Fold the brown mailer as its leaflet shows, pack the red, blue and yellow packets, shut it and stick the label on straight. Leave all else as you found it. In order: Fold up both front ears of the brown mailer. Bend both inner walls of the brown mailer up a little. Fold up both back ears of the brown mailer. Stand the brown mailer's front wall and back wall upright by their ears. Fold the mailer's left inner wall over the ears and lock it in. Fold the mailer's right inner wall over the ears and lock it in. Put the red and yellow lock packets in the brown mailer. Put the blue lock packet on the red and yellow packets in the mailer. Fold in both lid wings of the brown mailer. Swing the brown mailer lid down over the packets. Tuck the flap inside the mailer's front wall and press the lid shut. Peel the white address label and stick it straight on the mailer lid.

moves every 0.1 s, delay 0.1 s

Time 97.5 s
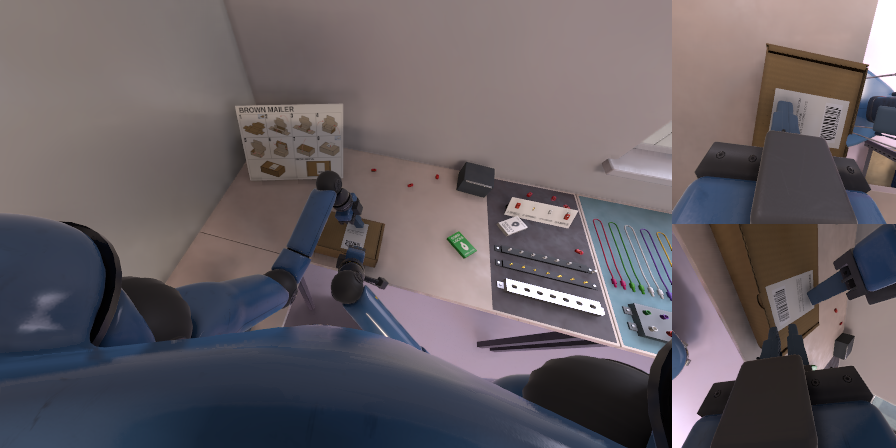C559 R520673328518572567520430569018e561651233 L523680356546588491474503404000e464643290

R550483498492507507531 L496493485
R551484501493508507500 L493495474
R551484502494509508500 L493501477
R550485503494509508500 L496506488
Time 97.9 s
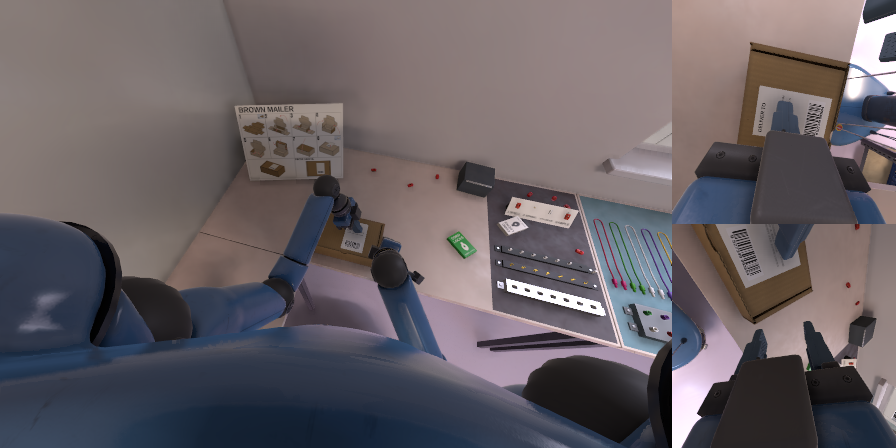C559 R541665327516582556534443574056e561650227 L520678349546589491474503404000e462645285

R543488504495508506500 L499508497
R533492504496506504500 L500508500
R518495502497504502500
R506498500
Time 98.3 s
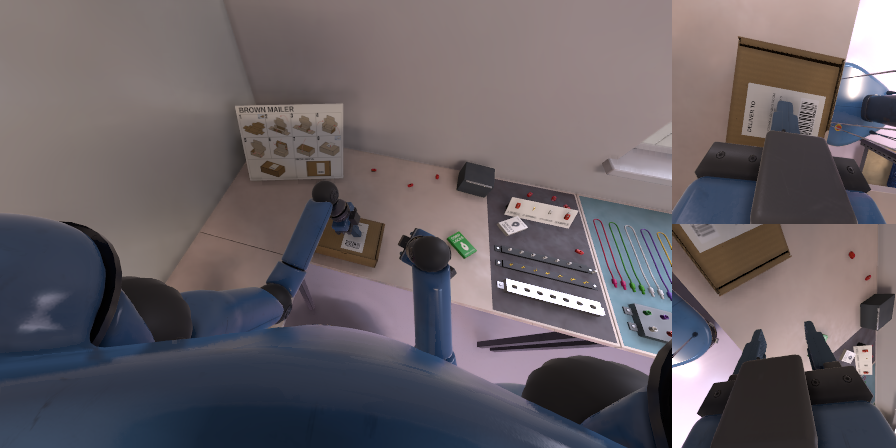C559 R558661328513586549547451574056e556651231 L520680347546588491474503404000e461647282

R501500501 L500499499
L499494497
L496493485
L492496473
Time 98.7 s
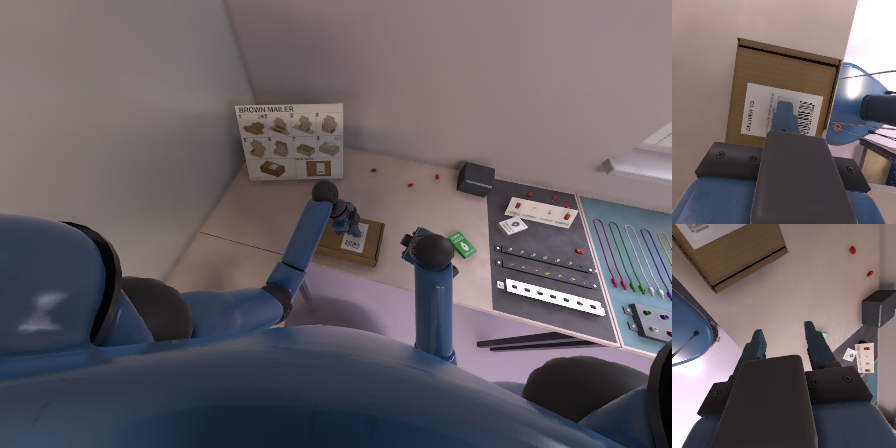C559 R559661328514587548547452574056e556651232 L519679346546588491474503404000e460647281

L493502476
L497506487
L499508495
L500507500
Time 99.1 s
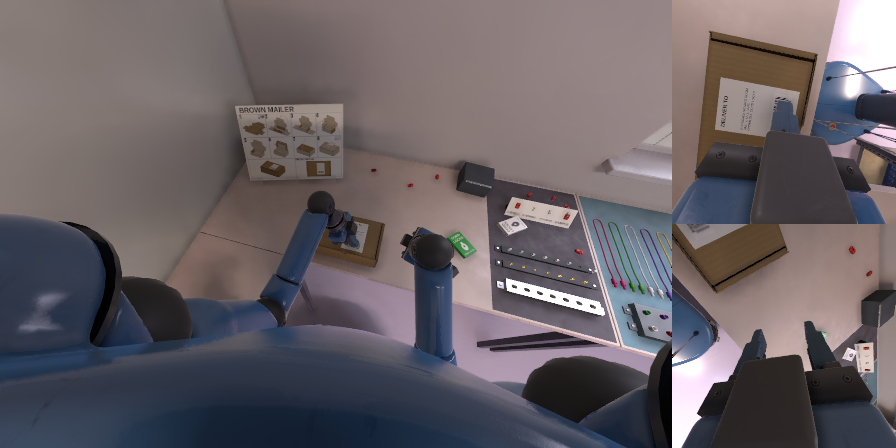C559 R559660328514587548547452574056e556651232 L517680338546588491474503403000e457649274

L500504501
L500503500
R500500500 L500497500
L500489501
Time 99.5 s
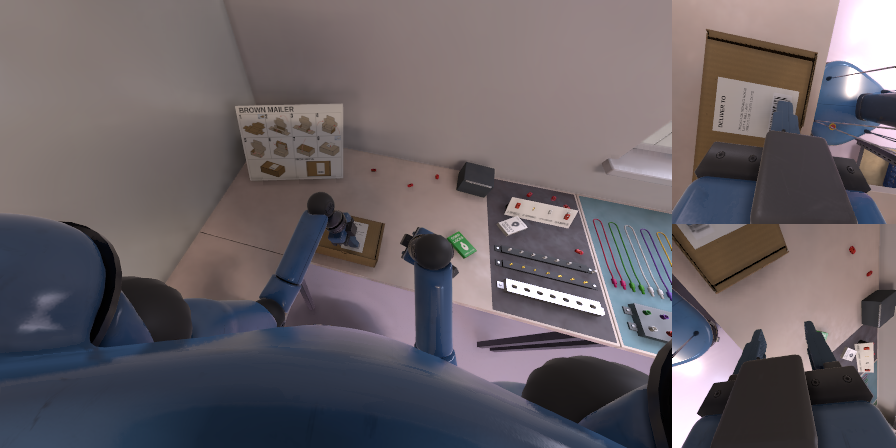C559 R559660328514587548547452574056e556651232 L517681337546588491474503404000e457649273

L495478503
L487471504501499500540
L473473510504495503540
L460479515508491507540
